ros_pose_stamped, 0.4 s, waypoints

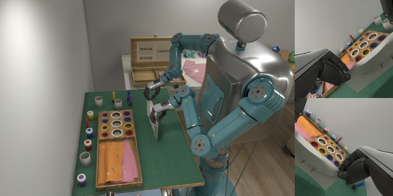R 384 -241 912, 17 0 -99, 99 0 17, 1, tips 15 41 123, 21 56 124, 4 57 124. L 384 -44 912, 17 1 -99, -99 0 -17, 1, tips 15 -39 124, 21 -55 125, 4 -56 125. Base. Camera 598 814 1696, -15 -80 -59, -99 15 4
right_pose: {position: {x: 0.3839, y: -0.2405, z: 0.9125}, orientation: {x: 0.705, y: 0.704, z: 0.061, w: 0.061}}
right_gripper: {position: 0.0006}
right_thumb: {thumb_x: 0.0154, thumb_y: 0.0407, thumb_z: 0.1227}
right_index: {index_x: 0.0205, index_y: 0.0559, index_z: 0.1244}
right_middle: {middle_x: 0.0044, middle_y: 0.0567, middle_z: 0.1244}
left_pose: {position: {x: 0.3836, y: -0.0436, z: 0.9123}, orientation: {x: -0.705, y: 0.705, z: -0.057, w: 0.060}}
left_gripper: {position: 0.0010}
left_thumb: {thumb_x: 0.0152, thumb_y: -0.0392, thumb_z: 0.1236}
left_index: {index_x: 0.0206, index_y: -0.0546, index_z: 0.1246}
left_middle: {middle_x: 0.0037, middle_y: -0.0557, middle_z: 0.1250}
base: {forward: 0.0000, left: 0.0000, turn_left: 0.000}

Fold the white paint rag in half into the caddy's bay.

right_pose: {position: {x: 0.3992, y: -0.2259, z: 0.9227}, orientation: {x: 0.704, y: 0.703, z: 0.071, w: 0.073}}
right_gripper: {position: 0.0000}
right_thumb: {thumb_x: 0.0158, thumb_y: 0.0443, thumb_z: 0.1216}
right_index: {index_x: 0.0203, index_y: 0.0523, index_z: 0.1231}
right_middle: {middle_x: 0.0045, middle_y: 0.0562, middle_z: 0.1242}
left_pose: {position: {x: 0.3995, y: -0.0282, z: 0.9225}, orientation: {x: -0.704, y: 0.703, z: -0.069, w: 0.070}}
left_gripper: {position: 0.0000}
left_thumb: {thumb_x: 0.0161, thumb_y: -0.0453, thumb_z: 0.1217}
left_index: {index_x: 0.0210, index_y: -0.0508, index_z: 0.1236}
left_middle: {middle_x: 0.0041, middle_y: -0.0534, middle_z: 0.1238}
